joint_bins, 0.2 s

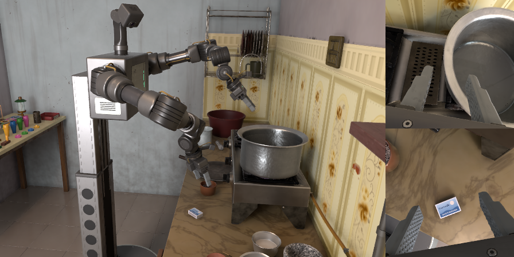R joints 83 40 -115 117 -47 -30 -63, 473 -203 979, 29 21 -94, 64 -76 3, 75. L joints 106 5 -98 86 -75 -25 -13, 673 22 1262, 67 -4 -74, -5 -100 1, 44. Torso joints 912. Base. Camera 586 -1486 1611, -12 95 -30, 99 13 2

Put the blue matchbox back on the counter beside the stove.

110 122 124 111 140 130 99 173 128 128 128 128 128 128 128 103 128 128 128 128
